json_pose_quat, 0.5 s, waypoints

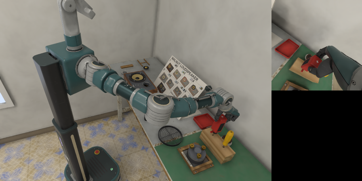R 498 -652 207, -3 0 -100, 93 -37 -3, 35, tips 28 20 124, 23 71 125, 4 70 125, -10 42 56, -22 42 51. Base. Camera -298 -782 898, 56 55 -62, 72 -69 3
{"arm": {"position": [0.498, -0.652, 0.207], "rotation": [0.009, -0.828, -0.560, 0.011], "gripper": 0.035, "thumb": [0.028, 0.020, 0.124], "index": [0.023, 0.071, 0.125], "middle": [0.004, 0.070, 0.125], "ring": [-0.010, 0.042, 0.056], "little": [-0.022, 0.042, 0.051]}, "base": [0.000, 0.000, 0.000]}

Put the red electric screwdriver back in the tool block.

{"arm": {"position": [0.497, -0.652, 0.206], "gripper": 0.043, "thumb": [0.028, 0.016, 0.124], "index": [0.023, 0.076, 0.126], "middle": [0.004, 0.074, 0.126], "ring": [-0.010, 0.042, 0.057], "little": [-0.021, 0.041, 0.052]}}
